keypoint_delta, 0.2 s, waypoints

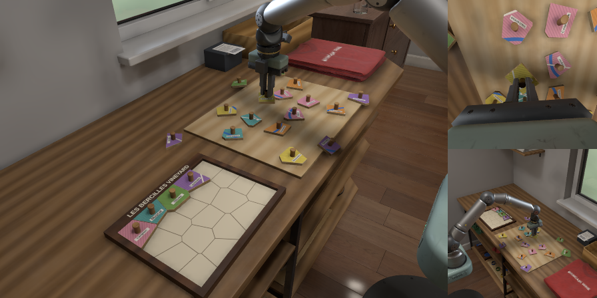R 113 481 940, 0 100 1, 78 1 -63, 13. Camera 555, -3 60 80, 100 4 0

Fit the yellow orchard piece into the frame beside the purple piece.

R475495461509500488492499510
